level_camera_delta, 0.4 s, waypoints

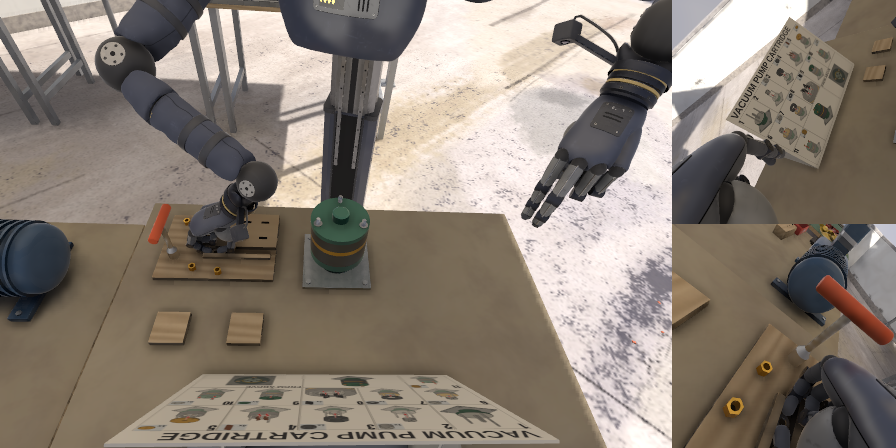R -218 644 473, 0 100 -1, -100 0 -2, 4, tips 18 33 107, 18 58 108, 7 44 71, -10 40 62, -21 39 57. L 323 340 377, 0 100 0, 62 0 78, 96, tips 15 12 123, 23 -105 125, 7 -106 126, -10 -40 66, -21 -39 60. Base. Camera 1490, 5 75 66, 100 -6 0

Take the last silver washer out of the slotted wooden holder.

R500495500501500499497t500503498i500495498m500500496r500501496l501501498 L500499500t500500500i499500500m499500500r500500500l500500499 B500500500
